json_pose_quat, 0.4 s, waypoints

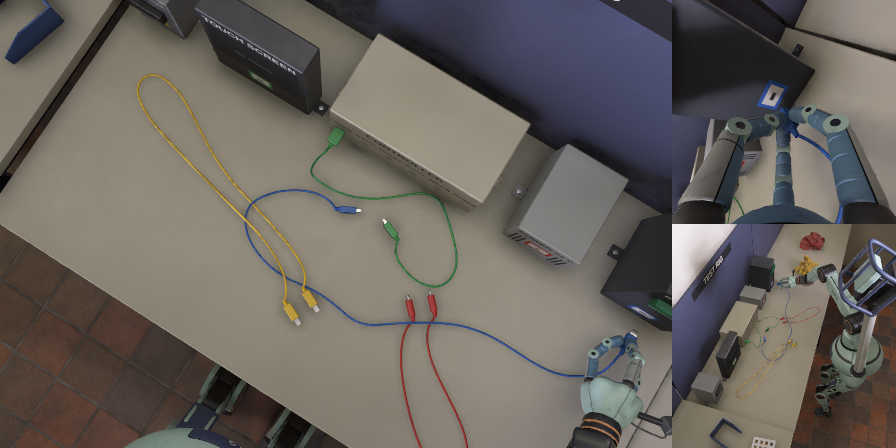R 589 -480 59, 91 0 -41, -41 1 -91, 8, tips 0 -5 145, 14 7 146, -14 7 146. Base. Camera 391 -10 1184, 10 6 -99, 54 -84 0
{"arm": {"position": [0.589, -0.480, 0.059], "rotation": [0.384, -0.589, 0.600, -0.382], "gripper": 0.008, "thumb": [0.000, -0.005, 0.145], "index": [0.014, 0.007, 0.146], "middle": [-0.014, 0.007, 0.146]}, "base": [0.000, 0.000, 0.000]}

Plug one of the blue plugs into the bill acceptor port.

{"arm": {"position": [0.615, -0.478, 0.060], "rotation": [0.371, -0.598, 0.617, -0.353], "gripper": 0.000, "thumb": [0.000, 0.004, 0.139], "index": [-0.007, -0.001, 0.134], "middle": [0.007, -0.001, 0.134]}}
